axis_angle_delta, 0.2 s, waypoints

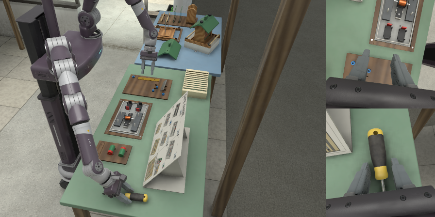R 498 -616 20, 61 4 -79, 6 -100 0, 44. L 427 78 203, 1 -42 -91, -100 -1 0, 45. Base. Camera 701 -1195 1074, -10 74 -66, 98 17 5

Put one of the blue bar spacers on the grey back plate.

right position: -0.3 0.0 0.8; rotation: 0.55 0.77 -0.33 0.1; gripper: 4.5
left position: 0.0 0.8 -0.4; rotation: -0.30 -0.44 0.85 0.3; gripper: 3.4
base: 0.0 0.0 0.0
